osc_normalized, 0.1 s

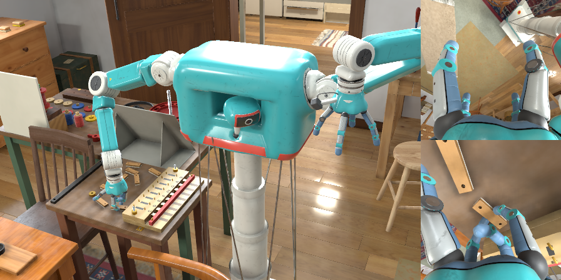R 173 -476 18, 0 -3 -100, -23 97 -3, 70, tips 0 -101 104, 15 0 125, 0 -17 79, -14 0 125. L 269 379 559, 0 0 -100, 1 -100 0, 126, tips 0 73 123, 73 0 123, 0 -73 123, -73 0 123. Base. Camera 1318 573 1162, -76 -41 -50, -45 89 -6

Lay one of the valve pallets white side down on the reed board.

[-0.007, 0.026, 0.084, 0.001, 0.000, -0.020, -0.12, 0.000, 0.000, 0.000, 0.000, 0.000, 0.000, 0.000, 0.000, 0.000, 0.000, 0.000, 0.000, 0.000, 0.000, 0.000, 0.000, 0.000, 0.000, -1.00, 0.000, 0.000, 0.000, 0.000, 0.000, 0.000, 0.000, 0.000, 0.000, 0.000, 0.000, 0.000, 0.000, 0.000, 0.000]
